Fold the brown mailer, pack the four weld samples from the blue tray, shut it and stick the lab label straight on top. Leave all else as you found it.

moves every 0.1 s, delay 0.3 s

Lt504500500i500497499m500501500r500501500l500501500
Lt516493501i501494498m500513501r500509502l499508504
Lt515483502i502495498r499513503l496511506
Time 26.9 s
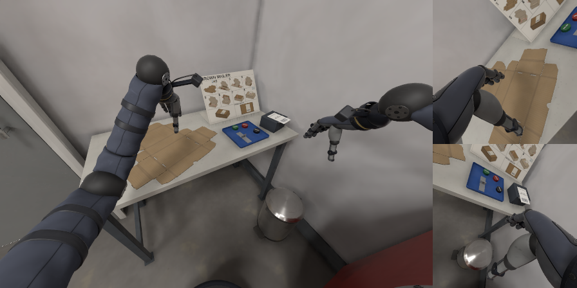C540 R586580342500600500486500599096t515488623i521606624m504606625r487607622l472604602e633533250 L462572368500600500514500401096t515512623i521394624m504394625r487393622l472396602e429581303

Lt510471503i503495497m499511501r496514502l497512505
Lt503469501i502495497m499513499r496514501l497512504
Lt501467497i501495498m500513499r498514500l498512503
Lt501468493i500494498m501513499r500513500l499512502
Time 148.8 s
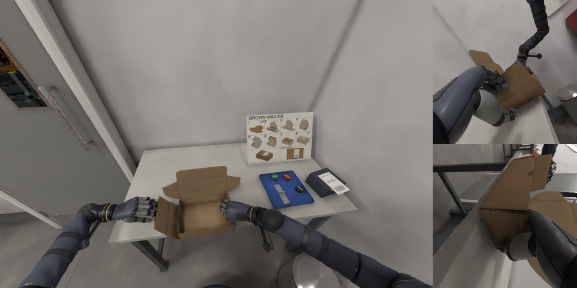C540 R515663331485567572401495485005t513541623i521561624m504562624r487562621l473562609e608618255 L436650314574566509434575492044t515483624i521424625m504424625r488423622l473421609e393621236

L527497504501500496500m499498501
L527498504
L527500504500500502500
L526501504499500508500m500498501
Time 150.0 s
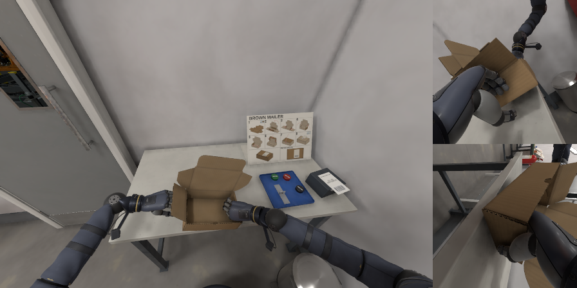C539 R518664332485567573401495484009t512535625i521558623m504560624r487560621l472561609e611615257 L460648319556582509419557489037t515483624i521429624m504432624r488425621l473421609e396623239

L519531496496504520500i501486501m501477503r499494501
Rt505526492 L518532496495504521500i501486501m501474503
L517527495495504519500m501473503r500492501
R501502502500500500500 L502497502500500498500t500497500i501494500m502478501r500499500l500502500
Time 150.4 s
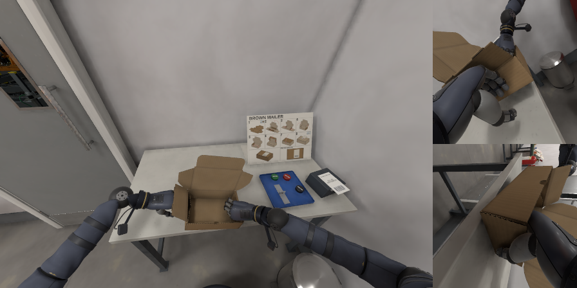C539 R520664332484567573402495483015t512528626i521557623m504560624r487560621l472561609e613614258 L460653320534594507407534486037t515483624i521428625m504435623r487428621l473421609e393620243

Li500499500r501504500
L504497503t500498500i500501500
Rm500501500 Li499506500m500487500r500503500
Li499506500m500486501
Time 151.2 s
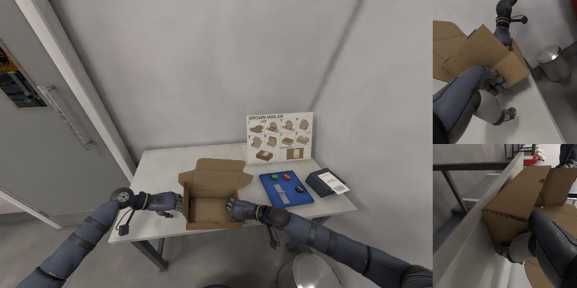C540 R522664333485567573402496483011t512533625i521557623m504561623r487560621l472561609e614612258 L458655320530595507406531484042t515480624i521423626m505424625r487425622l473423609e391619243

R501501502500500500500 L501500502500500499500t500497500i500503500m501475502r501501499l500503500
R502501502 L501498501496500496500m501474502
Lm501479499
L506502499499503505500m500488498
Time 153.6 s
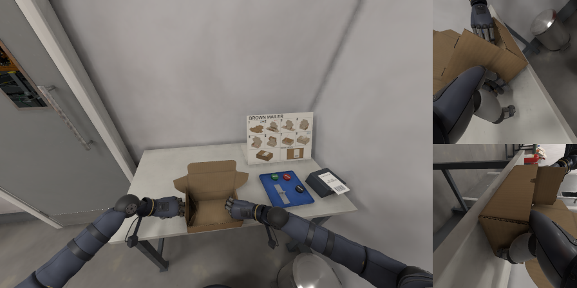C540 R521664333486567573401497484017t511527626i521557623m504561624r487560621l472561609e613613258 L455662321504596527401508486031t516476624i521431626m505428626r488430622l473429609e389617241

hold
Lm499489500
Lm499490500
Lm499491499
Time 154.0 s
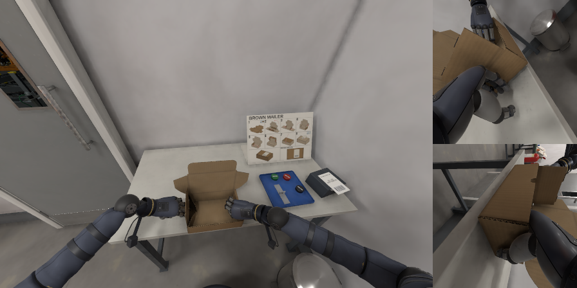C540 R521664333486567573401497484017t511527626i521557623m504561624r487560621l472561609e613614257 L455662321504596527401508486032t516476624i521431626m505427626r488431622l473429609e389617241

Lm499492499
hold
Lm499491501
Lm500491501
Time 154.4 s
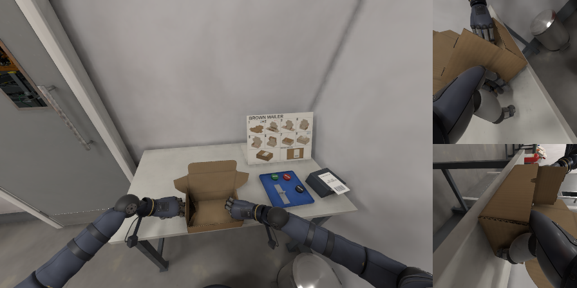C540 R521664333486567573401497485017t511527626i521557623m504561624r487560621l472561609e613613257 L455662321504596527401508486031t516476624i521431626m504428625r488431622l473429609e389617241

Lm500492501
hold
hold
hold
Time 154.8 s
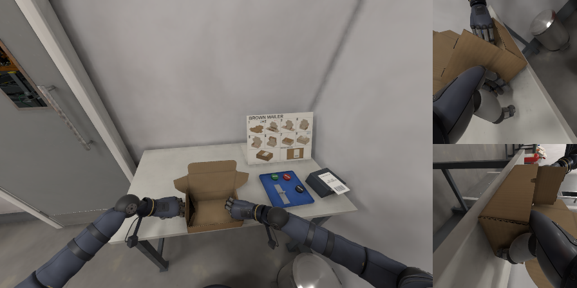C540 R521664333487567573401497485017t511527626i521557623m504561624r487560621l472561609e612613257 L455662321504596527401508486030t516476624i521431626m504430625r488431622l473429609e389617241

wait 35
Lm500491501
hold
hold
hold
hold
Lm500490501
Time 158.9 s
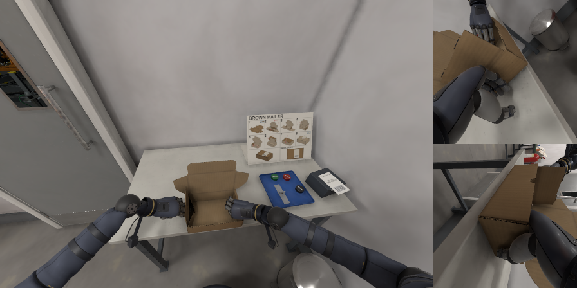C540 R521664333486567573401497485017t511527626i521557623m504561624r487560621l472561609e612613257 L455662321504596527401508486029t516476624i521431626m504432625r488431622l473429609e389617241

hold
hold
hold
hold
Lm500490500
hold
hold
hold
hold
hold
hold
Lm500489501
Lm500488501
hold
Lm499488501
hold
hold
hold
hold
Lm500488501
hold
hold
hold
hold
hold
hold
hold
Lm500488500
hold
hold
hold
hold
hold
hold
hold
Lm499488501
hold
hold
hold
hold
hold
hold
Lm500489501
hold
hold
hold
hold
hold
Lm500490501
hold
hold
hold
Lm500491500
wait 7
L497499499494502497500t499501500i500499500m500489500r500499500l500498500
L487496497488503493500t499507500i500493500m500482499r500493500l500492500
L481494498486504491500m500482499
L480493498487504490500m500487499
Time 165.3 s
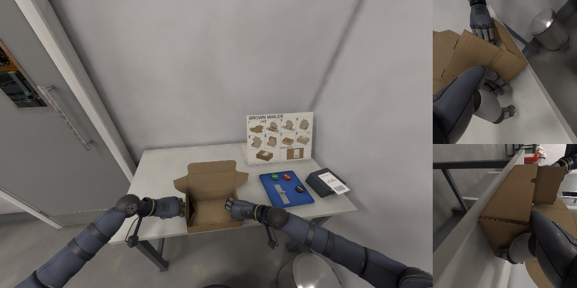C540 R521664333487567573401497485017t510527626i521557623m504561624r487560621l472561609e612613257 L455662321504596527401508486030t516476624i521431626m504431625r488431622l473429609e389617241

Rt504517494i500497499m500499500 L484491498490503488500r500498500
Rt503514495i500492498r500499500 L491489498494502486500m500499500
Rt502511496i500493498m500499500 L498488499498501485500
Rt502508497i500495498m500500501r500499500 L502488499500500484500m500502501
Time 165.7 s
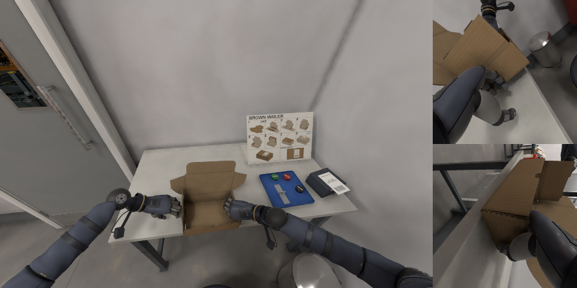C540 R519664332486567573401496484006t513540624i521560624m504561624r487560621l472561609e612614257 L449659319519598509403520489048t514482624i521424626m504414624r488424622l473421609e387614243

L504488500501500483500m499504501
Ri499496499 L505489500502500483500m499507501
Ri499495499 L506490500502500483500m500508501
L508491499502500483500m500506500
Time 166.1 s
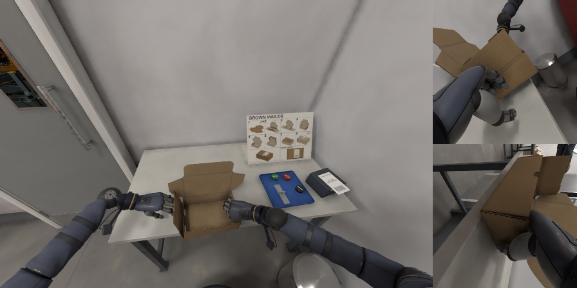C540 R519664332485567572401495484006t513539624i521559624m504561624r487560621l472561609e612614257 L448654318541591504410541490049t514483624i521424626m504413625r488423622l473421609e387616241

Rm500500499 L509491499502500483500m500504500
L509492500501500484500
Rt501509498 L506495500501500490500m500501500
hold
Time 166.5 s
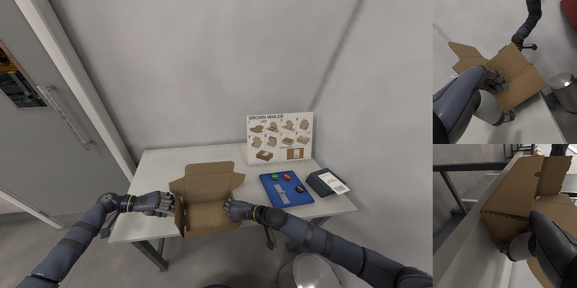C540 R519664332485567572401495484006t513539624i521559624m504561625r487560621l472561609e612614257 L452649318563577507423564492044t514483624i521424626m504423626r488423622l473421609e392620239

hold
Lm501499500
hold
Ri500494498m500499500r501499500 Lm500498500
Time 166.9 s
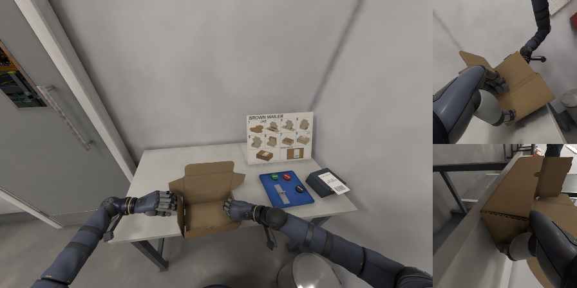C540 R519664332485567572401495484006t513539624i521559624m504561624r487560621l472561609e612614257 L455646318574566508434575493043t514483624i521424626m504426625r488423622l473421609e396623239

hold
L501500500m500498500
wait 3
R500503500 L499499497500499500500m500499500
R499505500 L499499495500498499500
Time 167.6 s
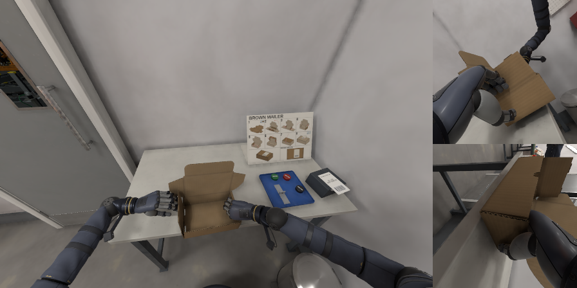C540 R519664332485567572401495484006t513539624i521559624m504561624r488560621l472561609e612614257 L455646318574566508434575493044t514483624i521424626m504424625r488423622l473421609e396623239

R499505500501500498500t501510497i500493498m500499500r500498499 L499500494500497499500
R500505500501500497500t502512496i500493498 L499499495
R500506500501500496500t502514495i500492498m500498500 L498500495500498499500m499499500
R499506500501500496500t503515494i499491497 L498500495500497499500
